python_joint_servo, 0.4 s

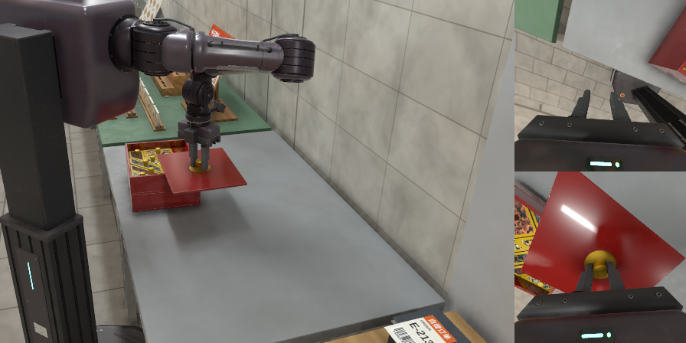R joints 86 62 -108 142 -78 -18 -8, 263 -204 163, 0 0 -100, -6 -100 0, 25. L joints 104 70 -126 125 -69 -9 -62, 346 287 150, 0 0 -100, -42 -91 0, 36. Torso joints 823. Base. Camera -823 -951 795, 80 41 -44, 48 -88 4
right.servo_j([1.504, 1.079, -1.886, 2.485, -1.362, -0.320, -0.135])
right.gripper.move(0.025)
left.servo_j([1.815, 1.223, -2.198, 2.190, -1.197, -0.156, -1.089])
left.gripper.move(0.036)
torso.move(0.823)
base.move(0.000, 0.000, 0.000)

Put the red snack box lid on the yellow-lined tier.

right.servo_j([1.643, 0.554, -1.989, 2.365, -1.253, -0.225, 0.261])
right.gripper.move(0.000)
left.servo_j([1.813, 1.224, -2.200, 2.191, -1.194, -0.160, -1.091])
torso.move(0.824)
base.move(0.000, 0.000, 0.001)
